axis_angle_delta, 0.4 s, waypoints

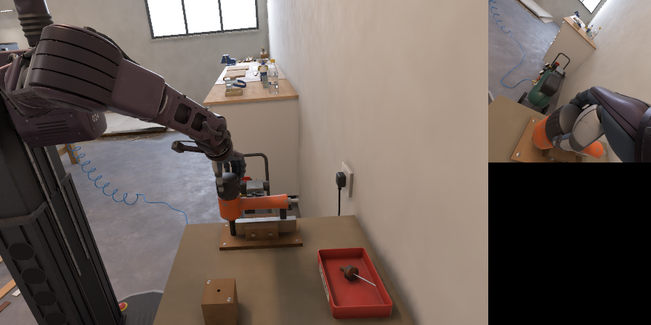R 424 -148 173, -1 0 -100, 42 91 0, 48, tips 14 9 105, 18 69 105, 3 70 105, -10 65 102, -23 64 92. Base. Camera 398 -809 524, 11 90 -41, 98 -15 -9

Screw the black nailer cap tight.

position: 0.0 0.1 -0.2; rotation: -0.01 -0.01 -1.00 29.0; gripper: 3.3; thumb: 0.0 3.4 -0.9; index: -0.1 -2.0 -0.3; middle: 0.0 -1.4 -0.2; ring: 0.1 -0.5 -0.1; little: 0.0 0.0 0.0
base: 0.0 0.0 0.0
